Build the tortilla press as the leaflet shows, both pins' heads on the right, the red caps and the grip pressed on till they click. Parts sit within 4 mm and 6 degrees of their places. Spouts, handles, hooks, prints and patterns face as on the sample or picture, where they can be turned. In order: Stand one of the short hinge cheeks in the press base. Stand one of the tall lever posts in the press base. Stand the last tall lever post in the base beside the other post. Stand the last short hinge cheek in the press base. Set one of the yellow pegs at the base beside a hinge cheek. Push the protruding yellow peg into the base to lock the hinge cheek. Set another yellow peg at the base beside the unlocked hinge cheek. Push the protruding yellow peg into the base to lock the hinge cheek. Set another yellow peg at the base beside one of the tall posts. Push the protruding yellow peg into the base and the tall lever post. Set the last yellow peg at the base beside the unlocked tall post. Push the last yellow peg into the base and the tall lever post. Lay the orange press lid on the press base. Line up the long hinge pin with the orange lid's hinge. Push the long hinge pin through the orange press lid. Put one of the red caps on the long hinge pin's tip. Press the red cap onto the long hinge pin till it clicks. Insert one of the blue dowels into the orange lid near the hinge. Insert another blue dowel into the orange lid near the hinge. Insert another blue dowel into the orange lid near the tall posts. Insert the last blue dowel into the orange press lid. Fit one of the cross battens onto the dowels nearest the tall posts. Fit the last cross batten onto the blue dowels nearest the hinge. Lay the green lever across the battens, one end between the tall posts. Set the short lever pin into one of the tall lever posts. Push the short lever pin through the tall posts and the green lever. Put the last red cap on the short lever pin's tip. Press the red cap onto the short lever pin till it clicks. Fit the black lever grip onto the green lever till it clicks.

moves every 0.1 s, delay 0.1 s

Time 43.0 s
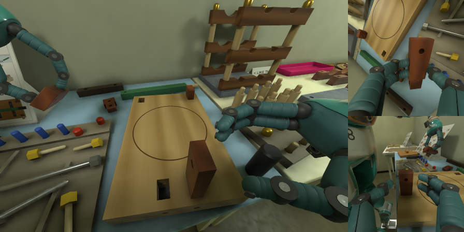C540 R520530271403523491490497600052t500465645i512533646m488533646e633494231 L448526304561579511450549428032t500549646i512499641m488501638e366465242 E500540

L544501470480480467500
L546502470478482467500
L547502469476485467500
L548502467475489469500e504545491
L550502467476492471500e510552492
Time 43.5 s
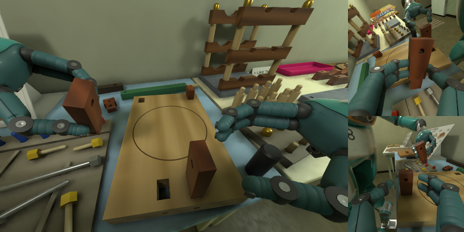C540 R520530271403523491491497600052t500465645i512533646m488533646e633494231 L472526288591540509496530405032t500549646i512499641m488501638e365482236 E500540

L550505467478494475500e516562489
L547508469481497479500e521564487
L533516479488499487500e520550488
L517520489495500494500e516531491
L507516495498500498500
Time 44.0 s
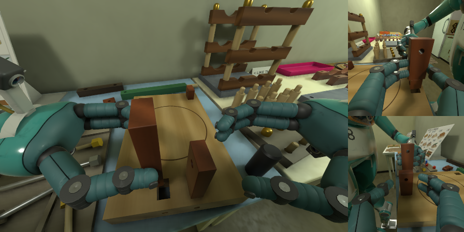C540 R520530271403523491491497600052t500465645i512533646m488533646e633494231 L493533275599511507507500400032t500549646i512499641m488501638e375510230 E500540

hold
hold
hold
hold
L501504500501506501500
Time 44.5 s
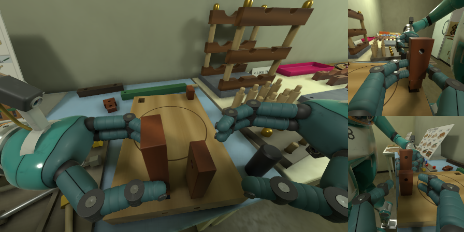C540 R520530271403523491491497600052t500465645i512533646m488533646e633495231 L493534275599511507507500400032t500549646i512499641m488501638e375511229 E500540

L502509501503510501500
L502510501502507501500
L501510500
L500512500500501500500
L500515500
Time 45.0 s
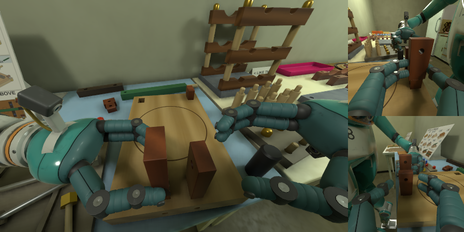C540 R520530271403523491491497600052t500465645i512533646m488533646e633495231 L494538275599512497497503400032t500549646i512499641m488501638e379513233 E500540

L500517500
L500517500
L500518500
L500517500
L499512500
